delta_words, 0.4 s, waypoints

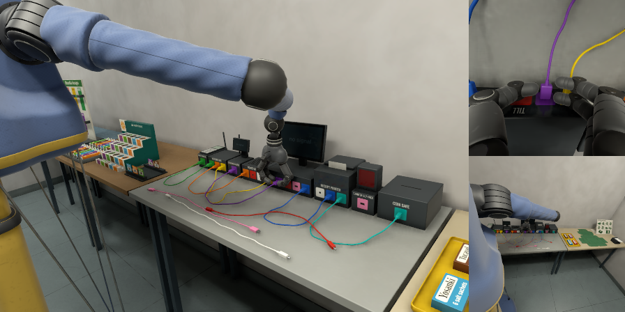R 119 533 1227, -3 99 11, -72 -10 69, 26, tips 0 -25 159, 15 23 160, -15 22 159. Base. Camera 570, -3 31 95, 100 9 0

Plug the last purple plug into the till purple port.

R left 1 up 5 near 1 tipaway 0 open 3t500500499i500502500m500505501 B500500500
